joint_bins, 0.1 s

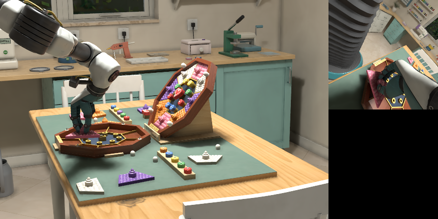R joints -25 68 108 99 -58 -75, 279 -379 878, -1 0 -100, 23 97 0, 13, tips 16 31 124, 24 60 126, 6 59 126, -10 42 57, -22 41 51. Torso joints 446. Base. Camera -989 -1455 1331, 83 51 -24, 52 -85 -2

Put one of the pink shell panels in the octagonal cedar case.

122 126 137 112 143 157 1 128 128 128 128 128 128 128 128 128 128 128 128 128 128 128 128 128 128 128
